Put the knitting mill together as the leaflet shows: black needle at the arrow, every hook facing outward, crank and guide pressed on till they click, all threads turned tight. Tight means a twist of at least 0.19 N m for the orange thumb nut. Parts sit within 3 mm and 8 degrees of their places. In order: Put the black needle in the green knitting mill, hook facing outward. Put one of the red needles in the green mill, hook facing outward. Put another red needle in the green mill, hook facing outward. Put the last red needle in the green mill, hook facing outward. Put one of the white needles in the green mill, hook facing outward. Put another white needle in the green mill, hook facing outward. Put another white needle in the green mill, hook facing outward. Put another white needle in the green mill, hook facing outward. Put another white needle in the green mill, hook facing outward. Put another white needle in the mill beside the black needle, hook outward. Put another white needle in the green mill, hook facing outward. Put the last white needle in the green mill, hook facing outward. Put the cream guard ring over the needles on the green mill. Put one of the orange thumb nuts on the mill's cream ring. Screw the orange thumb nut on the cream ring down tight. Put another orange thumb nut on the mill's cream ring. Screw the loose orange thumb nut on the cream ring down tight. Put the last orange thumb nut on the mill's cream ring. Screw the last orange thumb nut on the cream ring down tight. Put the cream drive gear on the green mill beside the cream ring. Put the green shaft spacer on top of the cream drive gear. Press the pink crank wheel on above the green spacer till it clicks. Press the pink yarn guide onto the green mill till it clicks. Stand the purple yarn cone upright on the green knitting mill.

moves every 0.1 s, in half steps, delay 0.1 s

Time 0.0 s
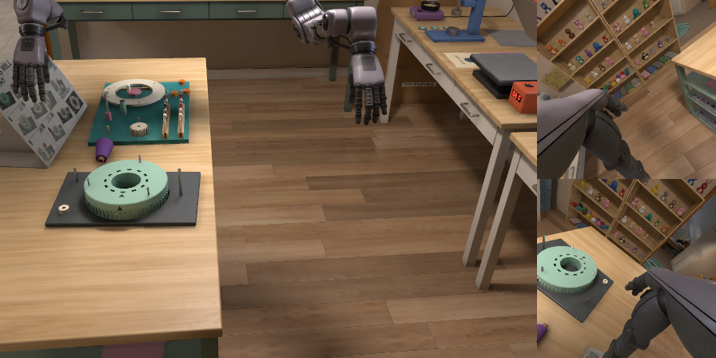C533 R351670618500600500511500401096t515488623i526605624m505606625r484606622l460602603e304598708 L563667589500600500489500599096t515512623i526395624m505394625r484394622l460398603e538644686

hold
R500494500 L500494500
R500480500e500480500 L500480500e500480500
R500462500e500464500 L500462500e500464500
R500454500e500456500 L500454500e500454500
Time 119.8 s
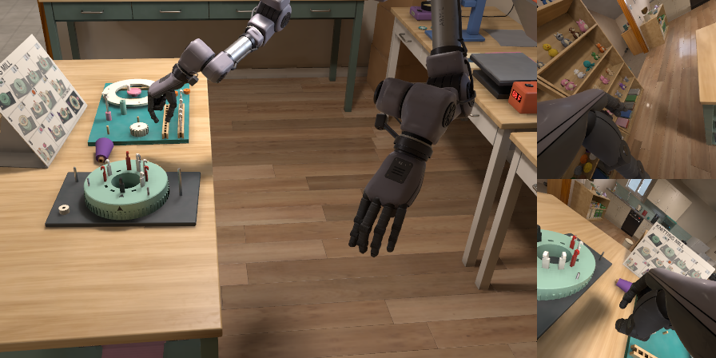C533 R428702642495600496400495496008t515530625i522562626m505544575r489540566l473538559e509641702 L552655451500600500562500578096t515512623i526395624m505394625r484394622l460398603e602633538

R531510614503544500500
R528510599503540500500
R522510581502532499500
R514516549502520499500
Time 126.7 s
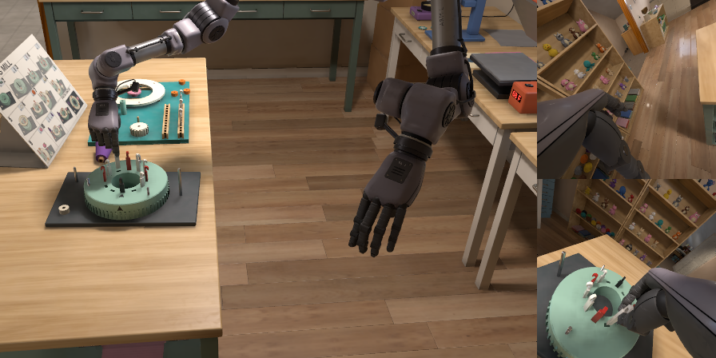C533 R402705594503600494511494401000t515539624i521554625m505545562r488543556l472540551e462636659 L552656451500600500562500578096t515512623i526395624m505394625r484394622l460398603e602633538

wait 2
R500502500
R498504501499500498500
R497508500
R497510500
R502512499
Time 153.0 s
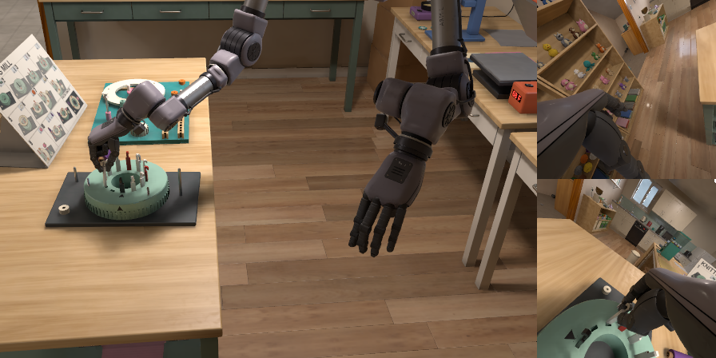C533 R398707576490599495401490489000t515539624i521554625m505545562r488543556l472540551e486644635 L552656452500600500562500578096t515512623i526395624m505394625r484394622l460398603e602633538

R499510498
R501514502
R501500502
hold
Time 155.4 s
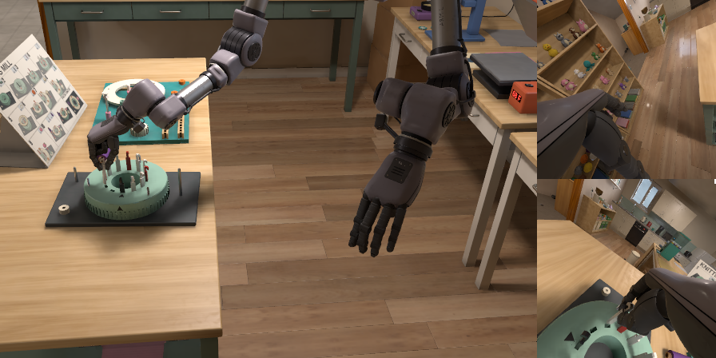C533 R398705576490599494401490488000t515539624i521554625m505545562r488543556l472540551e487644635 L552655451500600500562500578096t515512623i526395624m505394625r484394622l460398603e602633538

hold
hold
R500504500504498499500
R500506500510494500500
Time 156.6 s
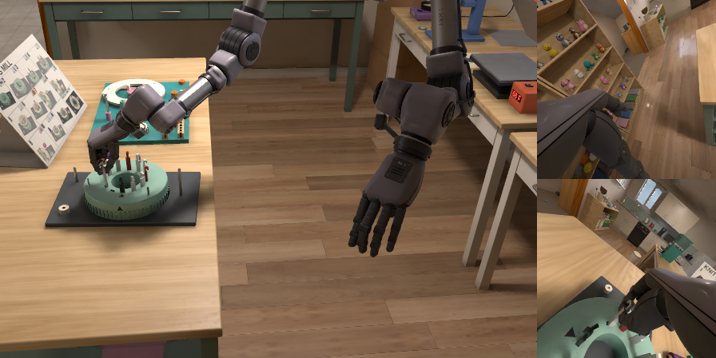C533 R398709576490600498402490485000t514541623i521555625m505545562r488543556l472540551e486643633 L552655451500600500562500578096t515512623i526395624m505394625r484394622l460398603e602633538

R500494500
hold
hold
hold
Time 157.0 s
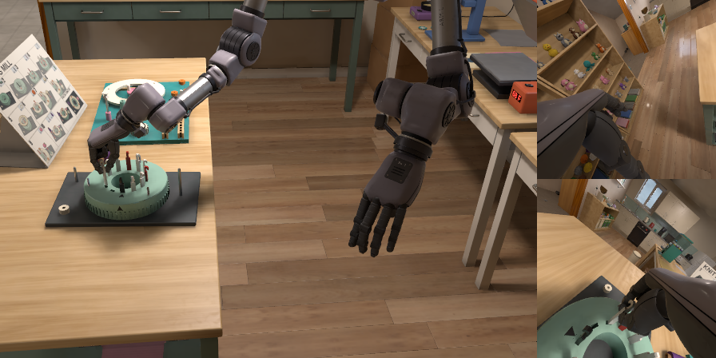C533 R398708576490600499402490485000t514540624i521555625m505545562r488543556l472540551e486643633 L552656452500600500562500578096t515512623i526395624m505394625r484394622l460398603e602633538

R500490500
R500482500
R500484500
hold
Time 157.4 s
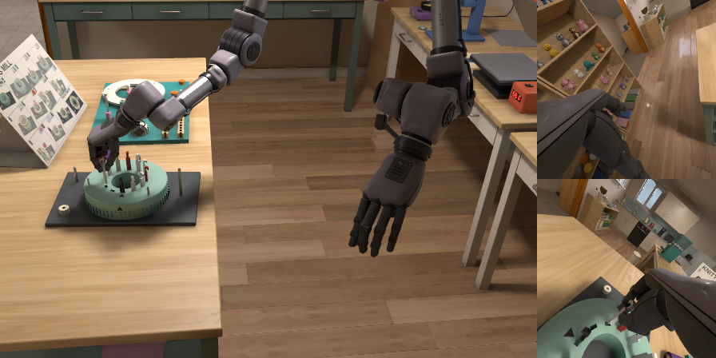C533 R398706576490600498402490485000t514540624i521555625m505545562r488543556l472540551e486643634 L552655451500600500562500578096t515512623i526395624m505394625r484394622l460398603e602633538

hold
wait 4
R500502500
R502506499
R502508499498500501500
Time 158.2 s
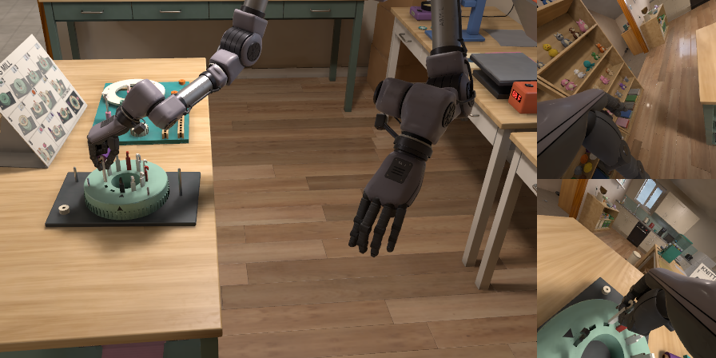C533 R398705576490600499402490485000t514540624i521555625m505545562r488543556l472540551e486643634 L552655451500600500562500578096t515512623i526395624m505394625r484394622l460398603e602633538

R500508500
R500510500500500503500
R499510498
R502510499498500501500
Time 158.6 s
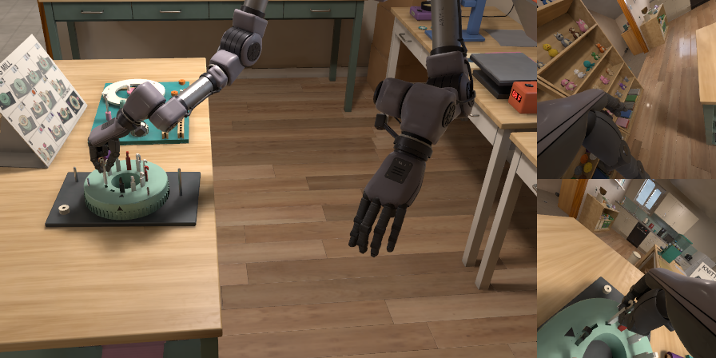C533 R398707576489599498402489485000t514540624i521555625m505545562r488543556l472540551e486643634 L552656452500600500562500578096t515512623i526395624m505394625r484394622l460398603e602633538

R500508500
R500508500
R500508500
R500508500
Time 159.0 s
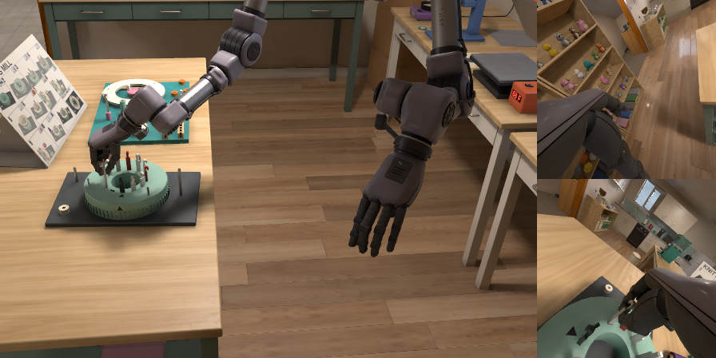C533 R398709576489599497402488485000t514540624i521555625m505545562r488543556l472540551e486643634 L552656452500600500562500578096t515512623i526395624m505394625r484394622l460398603e602633538

R500510500
R500510500
R500512500
R500512500
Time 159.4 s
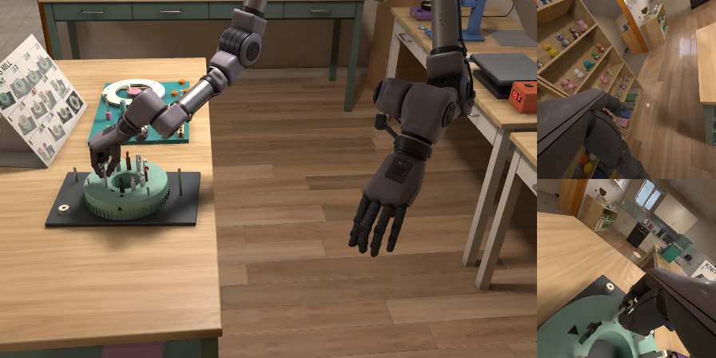C533 R398711576489599497402488486000t514540624i521555625m505545562r488543556l472540551e486643633 L552655451500600500562500578096t515512623i526395624m505394625r484394622l460398603e602633538

R500512500
R500510500t505509497
R500510500
R500510500
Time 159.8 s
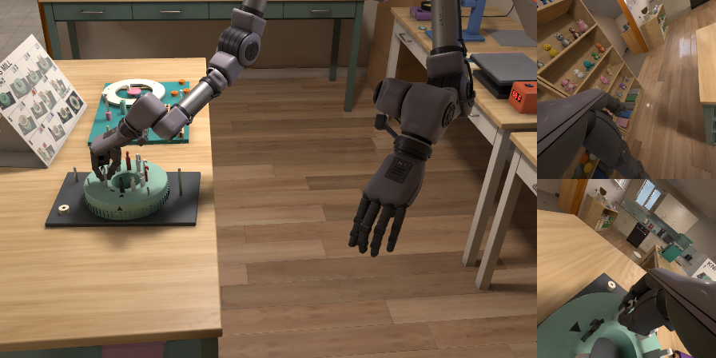C533 R399713576489599497402488485000t515540624i521555625m505545562r488543556l472540551e485642632 L552656451500600500562500578096t515512623i526395624m505394625r484394622l460398603e602633538

R500512500
R500512500
R500512500
R500510500
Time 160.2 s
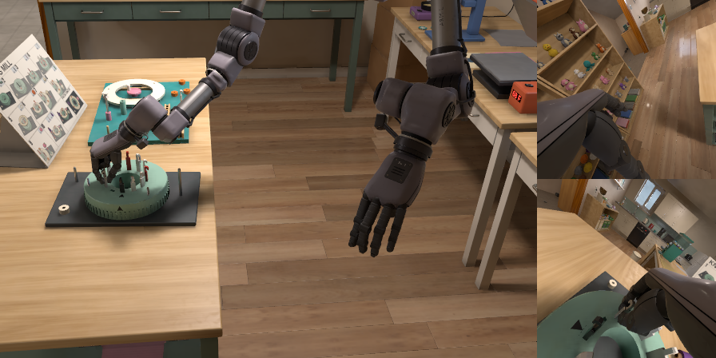C533 R398716576489599497402488486000t515540624i521555625m505545562r488543556l472540551e484642632 L552656452500600500562500578096t515512623i526395624m505394625r484394622l460398603e602633538

hold
hold
hold
Rt502505499i500494498
Rt500501500i500499500
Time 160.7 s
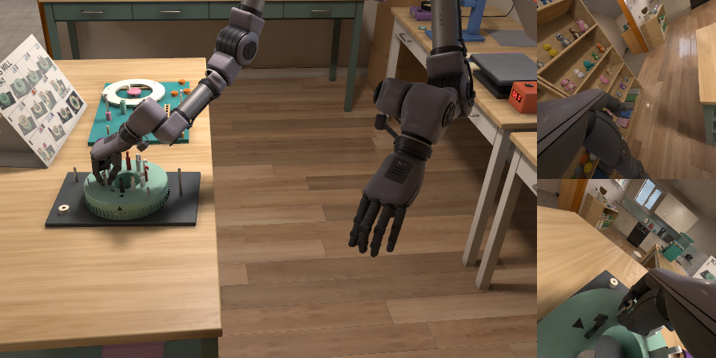C533 R398717576489599497402488486000t515540624i521555625m505545562r488543556l472540551e484641631 L552656452500600500562500578096t515512623i526395624m505394625r484394622l460398603e602633538

Rt500499500i500501500
hold
Rt501499500i500501500
Rt501499500i500501500
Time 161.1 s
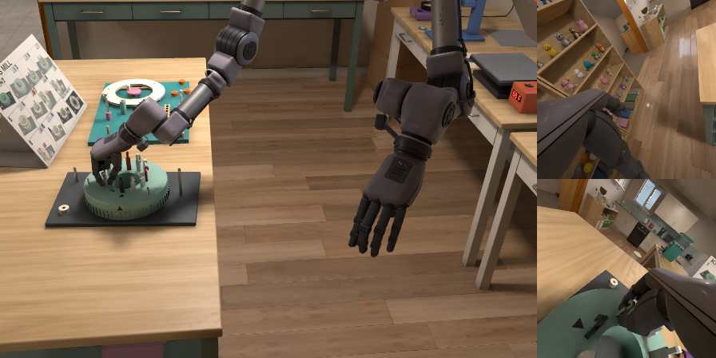C533 R398717576489599497402488486000t515538624i521556625m505545562r488543556l472540551e484642631 L552656451500600500562500578096t515512623i526395624m505394625r484394622l460398603e602633538

Rt501495500i501505500m500500501r500500501
Rt500494500m500499505r500499502l500498504
Rm500499506r500498508l501497506
Rm500500506
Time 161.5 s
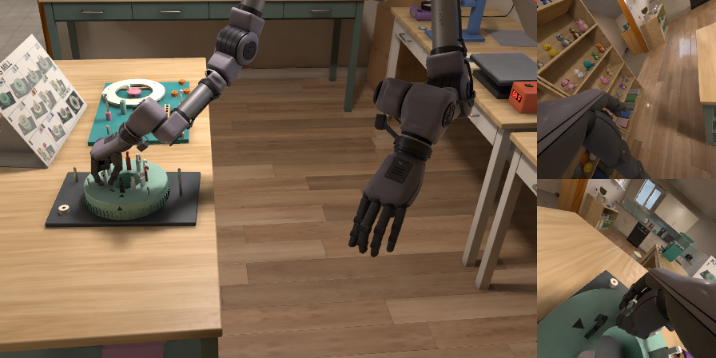C533 R398717576489599497402488486004t516534624i522560625m505545564r488542557l472540552e484641631 L552655451500600500562500578096t515512623i526395624m505394625r484394622l460398603e602633538

R500490500t500498500m500500506r500499506l500499504
R500472500m500499505r500500506
R497446502m500499504r500500503l500500502
R494422505r500500501
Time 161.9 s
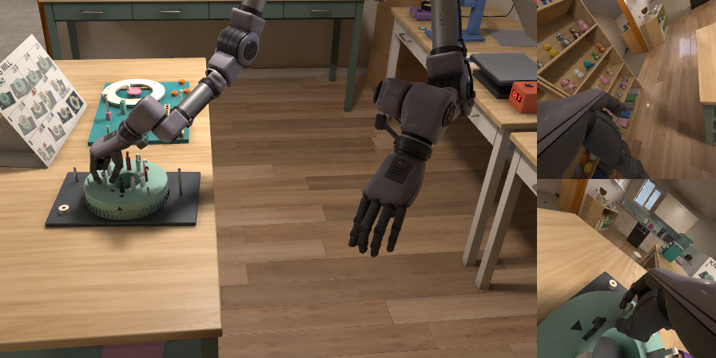C533 R398714576489599497402488486007t515531624i522562625m505544572r489540565l473537558e485642632 L552656451500600500562500578096t515512623i526395624m505394625r484394622l460398603e602633538

R474420519504492492500
R448438541507480482500
R434454559511468477500
R446468565512458476500
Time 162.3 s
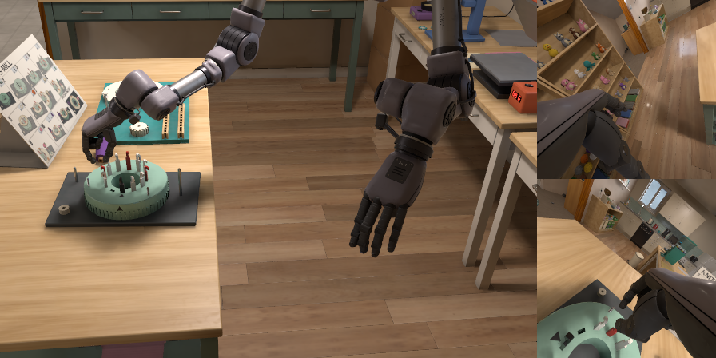C533 R393700580494600499402494479007t515531624i522562625m505543574r489540566l473537559e482643638 L552655451500600500562500578096t515512623i526395624m505394625r484394622l460398603e602633538

R464480569512446476500
R476488572509438478500
R489494580509432481500
R503502585508430484500
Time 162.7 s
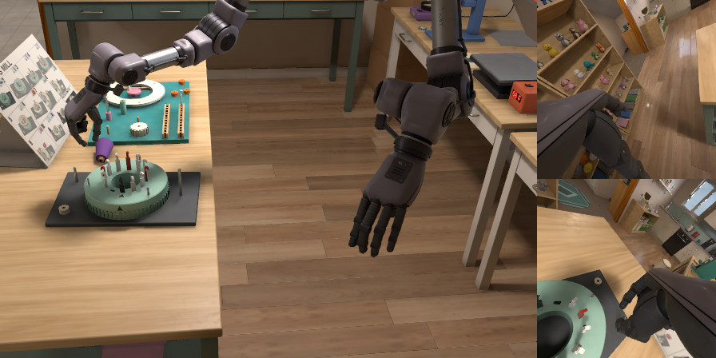C533 R385695594509599508417512446007t515531624i522562625m505543574r489540566l473537559e468639649 L552655451500600500562500578096t515512623i526395624m505394625r484394622l460398603e602633538

R516512593508428487500
R523518599506424488500
R532522608505422489500
R539526613503424490500
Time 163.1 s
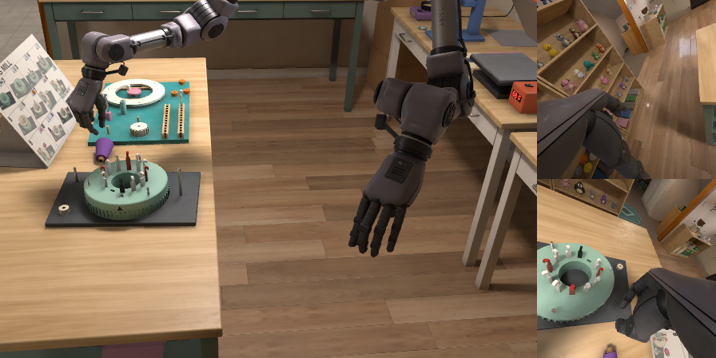C533 R388696613511597519456522413007t515531624i522562625m505543574r489540566l473537559e460634666 L552655451500600500562500578096t515512623i526395624m505394625r484394622l460398603e602633538

R544528617501426492500
R546530620497428492500
R549528620494432492500
R552526621494436492500
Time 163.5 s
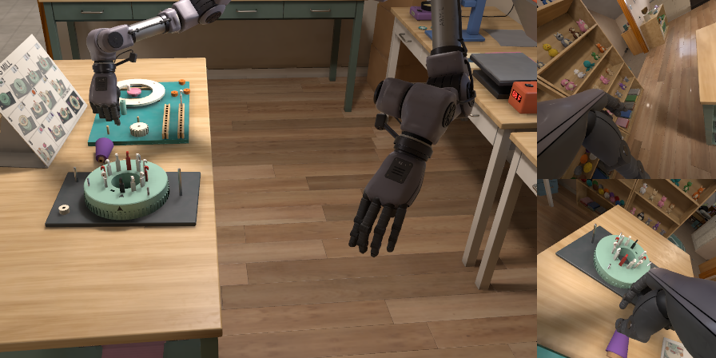C533 R396701637503597524509524403007t515531624i522562625m505543574r489540566l473537559e458629685 L552655451500600500562500578096t515512623i526395624m505394625r484394622l460398603e602633538

R554524621494438492500
R553520620493444490500
R553516620491448492500
R556512623490448490500
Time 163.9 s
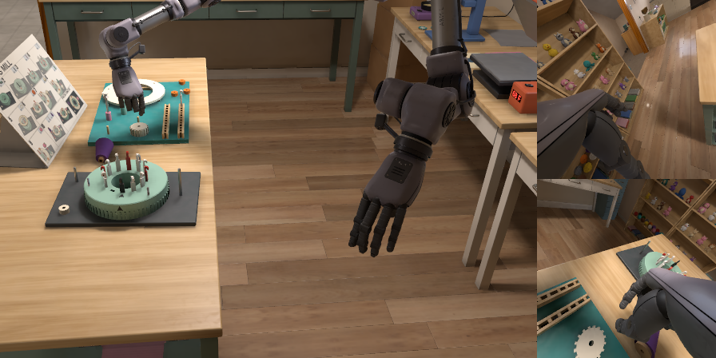C533 R406706661499598519551517416007t515531624i522562625m505543574r489540566l473537559e459621700 L552655451500600500562500578096t515512623i526395624m505394625r484394622l460398603e602633538

R557508622490452490500
R556504620488454491500
R556498620488456491500
R558494619488458491500
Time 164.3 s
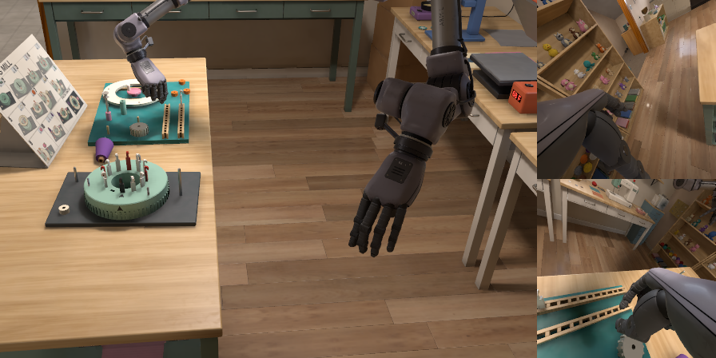C533 R418707685499599510578507438007t515531624i522562625m505543574r489540566l473537559e460611712 L552655451500600500562500578096t515512623i526395624m505394625r484394622l460398603e602633538

R552490608490464490500
R547488597490468490500
R532496571492478493500
R519512543496486495500
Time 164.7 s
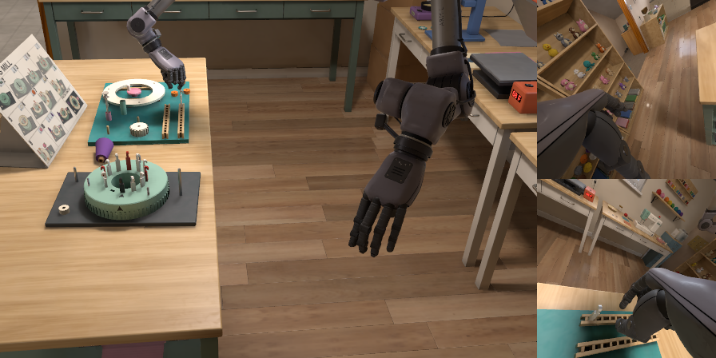C533 R429705707503600502592498462007t515531624i522562625m505543574r489540566l473537559e460602719 L552656452500600500562500578096t515512623i526395624m505394625r484394622l460398603e602633538

R509518516
R504512502
hold
hold
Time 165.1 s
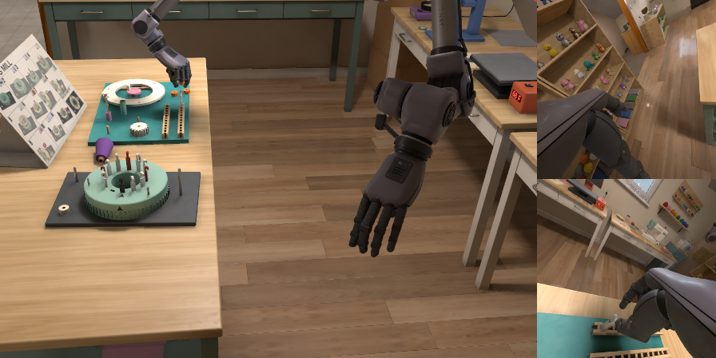C533 R432707712505600500594495467007t515531624i522562625m505543574r489540566l473537559e462605719 L552655451500600500562500578096t515512623i526395624m505394625r484394622l460398603e602633538

hold
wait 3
R500516500
R498534501
R502544499503500500500
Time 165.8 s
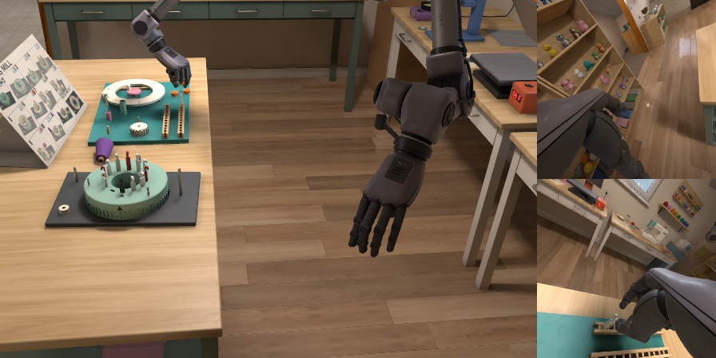C533 R431708713505600500594495467007t515531624i522562625m505543574r489540566l473537559e462606718 L552656452500600500562500578096t515512623i526395624m505394625r484394622l460398603e602633538

R500544500
R498538501
R499528498500500500500
R499514498
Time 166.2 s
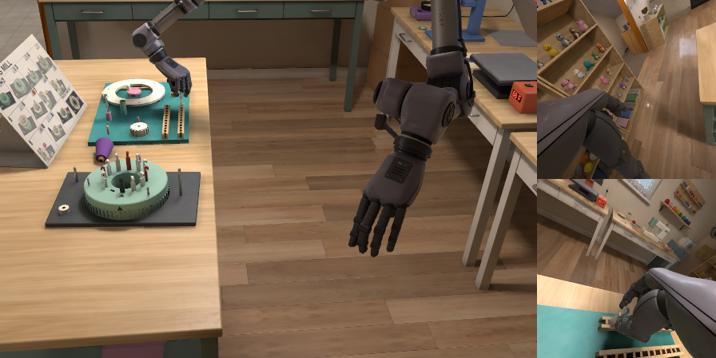C533 R432717713505600501594495467007t515531624i522562625m505543574r489540566l473537559e464617710 L552655451500600500562500578096t515512623i526395624m505394625r484394622l460398603e602633538

hold
hold
hold
hold
Rt500501500i500499500
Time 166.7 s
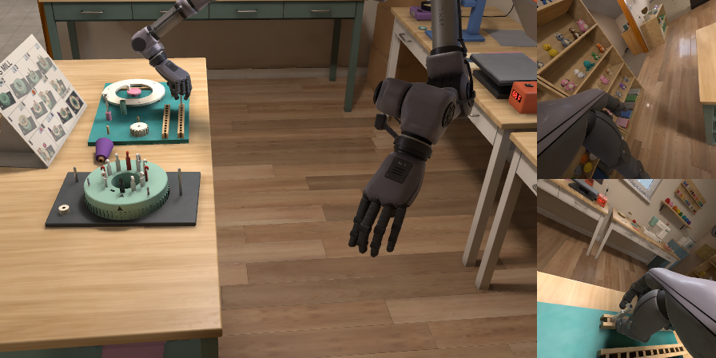C533 R432719712505600501594495467007t515531624i522562625m505543574r489540566l473537559e464619708 L552656451500600500562500578096t515512623i526395624m505394625r484394622l460398603e602633538

Rt500504500i500496500
hold
Rt500504500i500496500
Rt500504500i500496500
Rt500504500i500496500
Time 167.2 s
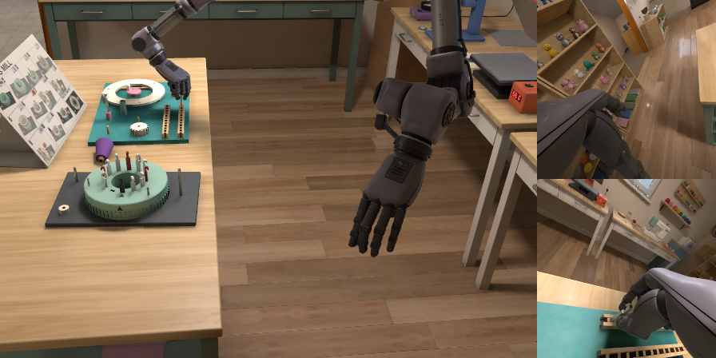C533 R432719712505600501594496467000t515535624i521557625m505543574r489540566l473537559e464619708 L552655451500600500562500578096t515512623i526395624m505394625r484394622l460398603e602633538

Rt500504500i500495500
Rt500502500
Rt500503499i500496498r500500499
Rt501508497i500492496m500500497r500500497l500500498
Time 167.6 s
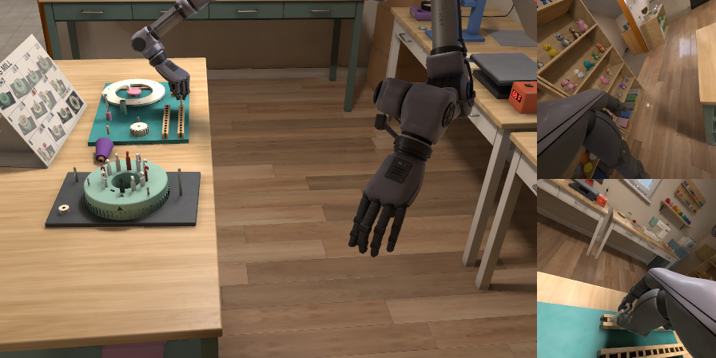C533 R431719712505600501594496467000t515537625i521554626m505543574r489540566l473537559e464619708 L552655451500600500562500578096t515512623i526395624m505394625r484394622l460398603e602633538

Rt501512496i499490495
Rm500500497r500500497l500500497
Ri499490496m500500497r500500497
Rt503510496m500500497r500500497l500500498
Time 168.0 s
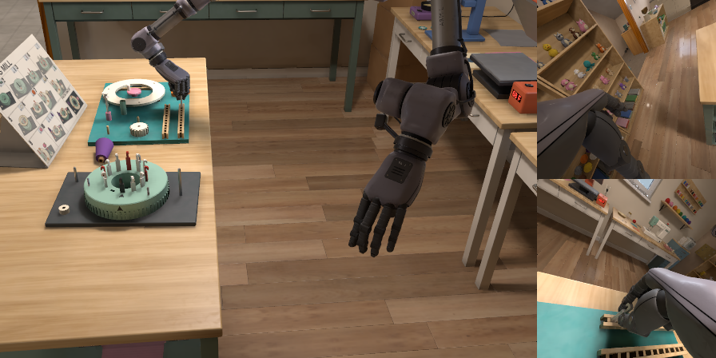C533 R432719712505600501594496467000t514539624i521553625m505544571r489540563l473537557e464619708 L552656451500600500562500578096t515512623i526395624m505394625r484394622l460398603e602633538

Rm500500497r500500497l500500498
R500496500
R500482500t503510497m500500497r500501497l500501498
R499466498
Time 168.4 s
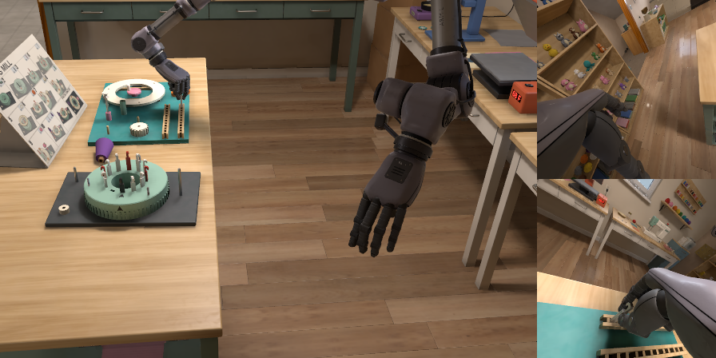C533 R432718712505600501594496467000t514539623i521554625m505544567r489540559l473538554e464619708 L552655451500600500562500578096t515512623i526395624m505394625r484394622l460398603e602633538

R495454486500506500500m500500497r500501498l500501498
R493450463500514500500
R485456426497532500500m500501498r500501499l500501498
R479466394497548500500
